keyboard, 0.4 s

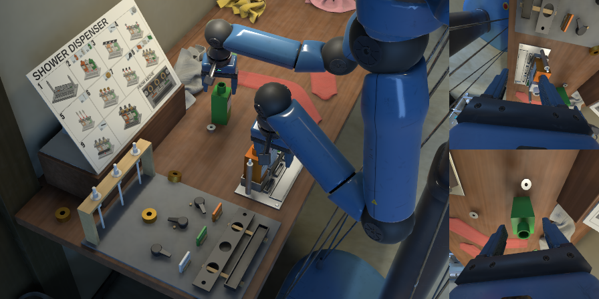R -3 972 1232, 2 98 22, -99 -1 12, 74. L 130 894 874, 11 96 24, -89 -1 45, 64. Base. Camera 1910, 1 71 71, 100 -1 0

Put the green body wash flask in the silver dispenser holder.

R> d1 f9 w1 i2 L> d30 f12 s54
